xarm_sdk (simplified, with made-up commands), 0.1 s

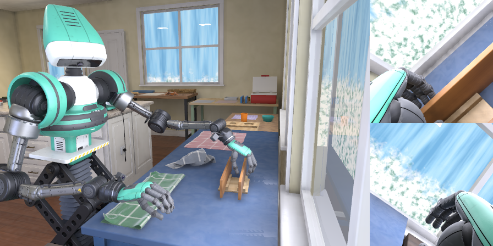R 514 -264 920, 71 5 -70, 70 4 71, 31, tips 15 24 124, 21 70 125, 4 70 125, -13 71 122, -27 73 109. L 686 183 886, 6 -1 -100, -99 14 -6, 32, tips 15 -24 124, 21 -70 125, 4 -71 125, -13 -71 121, -28 -73 109. Base. Camera 809 -932 1329, -31 93 -20, 95 32 -3
right.set_servo_cartesian([514.5, -264.0, 920.4, 134.4, -0.2, 93.6])
right.set_gripper_position(279)
right.move_thumb(14.7, 23.6, 124.4)
right.move_index(21.1, 70.0, 125.2)
right.move_middle(4.3, 70.1, 125.0)
right.move_ring(-12.7, 71.2, 121.7)
right.move_little(-27.4, 73.0, 109.1)
left.set_servo_cartesian([685.6, 182.9, 885.5, -176.6, 0.0, -97.9])
left.set_gripper_position(281)
left.move_thumb(14.7, -23.7, 124.2)
left.move_index(21.0, -70.1, 125.0)
left.move_middle(4.1, -70.7, 125.2)
left.move_ring(-12.7, -71.2, 121.4)
left.move_little(-27.7, -72.7, 109.4)
base.move(0.0, 0.0, 0.0)

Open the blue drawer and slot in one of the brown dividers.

right.set_gripper_position(280)
right.move_thumb(14.5, 23.7, 124.5)
right.move_index(21.0, 70.4, 125.2)
right.move_middle(4.3, 70.2, 124.9)
right.move_ring(-12.7, 71.1, 121.7)
right.move_little(-27.2, 73.7, 109.3)
left.set_servo_cartesian([685.9, 182.9, 885.5, -176.5, 0.0, -97.9])
left.set_gripper_position(219)
left.move_thumb(14.7, -28.7, 124.2)
left.move_index(21.0, -66.1, 125.0)
left.move_middle(4.1, -65.7, 125.1)
left.move_ring(-12.6, -66.2, 121.4)
left.move_little(-27.7, -67.7, 109.4)
base.move(0.1, 0.0, 0.0)
